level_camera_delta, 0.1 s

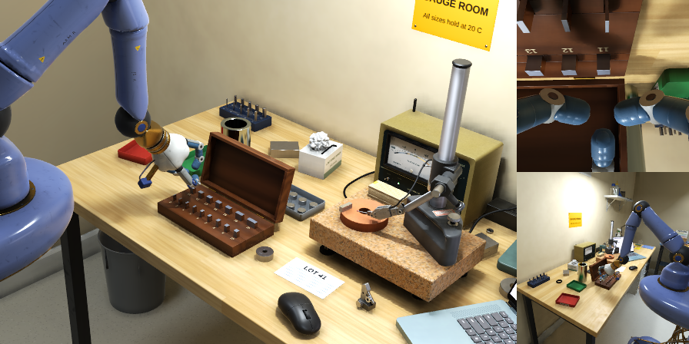R -123 861 1542, 46 75 47, -34 -34 88, 18, tips 0 -20 133, 16 9 133, -12 7 130. Base. Camera 942, 2 48 87, 100 -3 0

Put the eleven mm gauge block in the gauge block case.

R498478498480500517514t500493500i507504500m490506503 B500500500
